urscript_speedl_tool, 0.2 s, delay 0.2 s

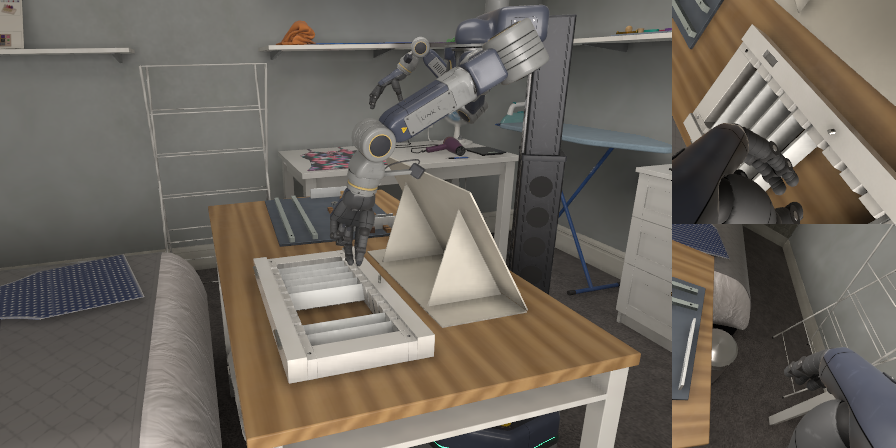R 191 163 1901, 0 100 0, -96 0 29, 96, tips 15 -12 123, 21 106 124, 4 106 125, -13 107 122, -28 104 102. L 34 372 912, -8 87 -48, 26 -45 -85, 13, tips 15 -33 124, 23 -61 125, 6 -61 125, -10 -41 65, -22 -40 58. Base. Camera 490, -1 31 95, 100 2 0

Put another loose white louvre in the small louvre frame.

speedl(in_tool([0.000, 0.000, 0.000, 0.00, 0.00, 0.00]), a=5) # right
rq_move(0) # right
set_thumb([0.000, 0.000, 0.000]) # right
set_index([0.000, 0.000, 0.000]) # right
set_middle([0.000, 0.000, 0.000]) # right
set_ring([0.000, 0.000, 0.000]) # right
set_little([0.000, 0.000, 0.000]) # right
speedl(in_tool([-0.051, -0.248, -0.166, 0.13, 0.05, 0.04]), a=5) # left
rq_move(219) # left
set_thumb([0.000, 0.000, 0.000]) # left
set_index([0.000, 0.000, 0.000]) # left
set_middle([0.000, 0.000, 0.000]) # left
set_ring([0.000, 0.000, 0.000]) # left
set_little([0.002, 0.005, 0.007]) # left
set_base([0.000, 0.000, 0.00])
